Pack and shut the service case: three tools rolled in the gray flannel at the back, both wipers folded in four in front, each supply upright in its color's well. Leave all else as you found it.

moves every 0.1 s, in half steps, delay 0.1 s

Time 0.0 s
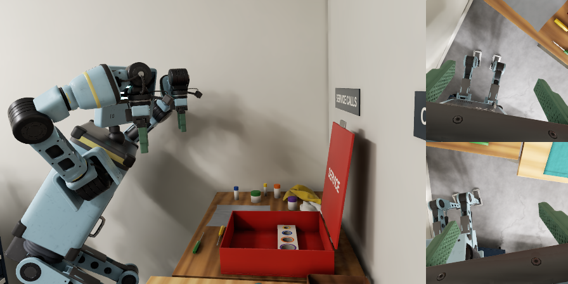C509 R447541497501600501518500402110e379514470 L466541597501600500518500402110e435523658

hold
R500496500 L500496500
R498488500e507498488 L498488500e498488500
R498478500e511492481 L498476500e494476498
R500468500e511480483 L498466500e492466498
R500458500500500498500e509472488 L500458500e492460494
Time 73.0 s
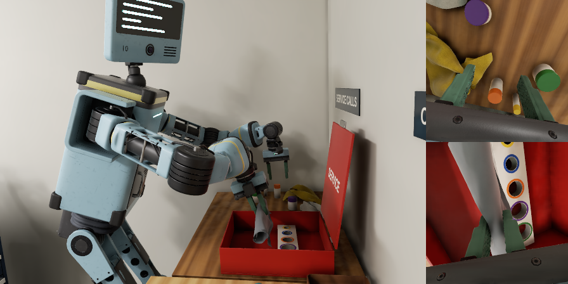C509 R535604504533594494592466482018e485546438 L568603609508600498402509520060e494561642

hold
hold
hold
hold
hold
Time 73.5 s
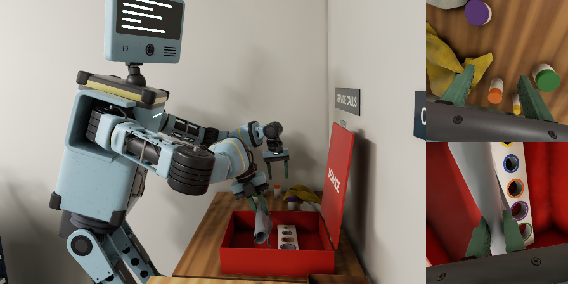C509 R535605504533594493592466482018e485546438 L568603609508600498402509520060e494561642

hold
hold
R500508500500500504500
R502518500502500508500
R502534502503500514500
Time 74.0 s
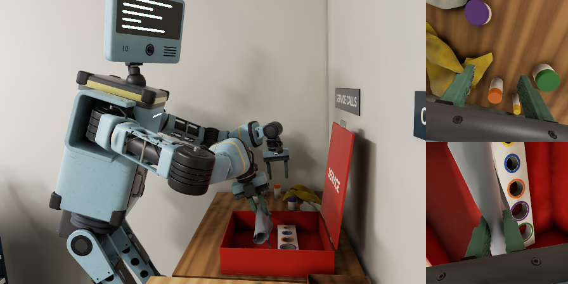C509 R535606504532595493593468482018e485547438 L568603609508600498402509520060e494561642

R504546502503500520500
R506550500505500522500
R512546497505500520500
R524538495503500514500
R534530494502500508500
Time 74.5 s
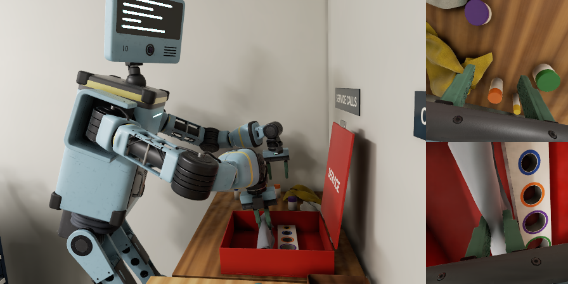C509 R537618504514599497597485481018e486551442 L568603609508600498402509520060e494561642

R542520494500500504500
R547512491500500502500
R549506491500500498500
R551502489498500496500
R551500491498500494500
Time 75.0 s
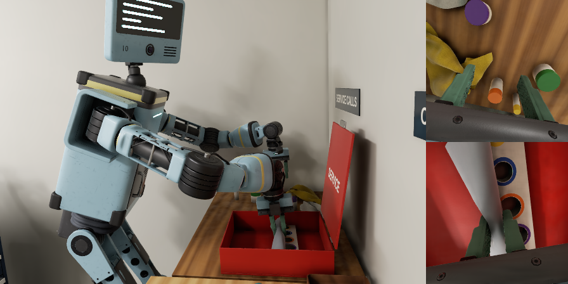C509 R549622501512599498597488481018e490552448 L568603609508600498402509520060e494561642

R547498491498500494500e515490517
R534500494
R522500495500500498500
R510500499
R502498498500500498500
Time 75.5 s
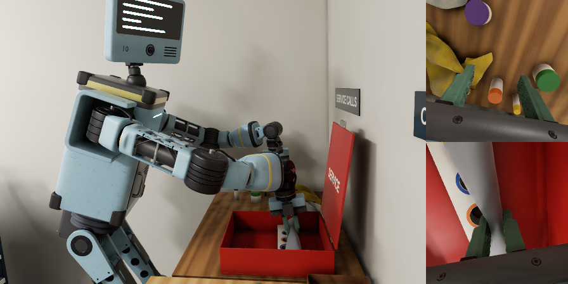C509 R558622500515599497597485481018e493551453 L568603609508600498402509520060e494561642

R500500500
R500500500
hold
hold
R506502498
R514506497
